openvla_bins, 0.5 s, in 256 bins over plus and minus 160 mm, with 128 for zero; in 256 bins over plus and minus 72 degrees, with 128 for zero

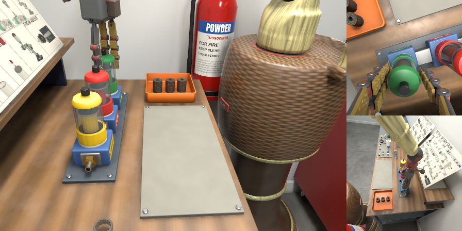R -179 -131 683, -4 85 53, -18 51 -84, 60. Camera 1242, 3 -85 -53

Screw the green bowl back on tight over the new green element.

128 128 128 128 128 128 81
